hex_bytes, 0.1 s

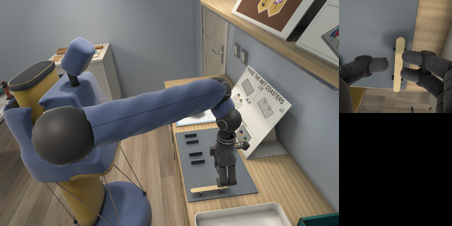R 136 670 562, -4 100 2, 9 2 -100, 19, tips 0 -22 159, 15 19 160, -15 19 160. Base. Camera 746, -5 55 83, 100 8 0

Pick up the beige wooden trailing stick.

7FF8118597F57E8810E3180082B80D80080C800800819800800800800
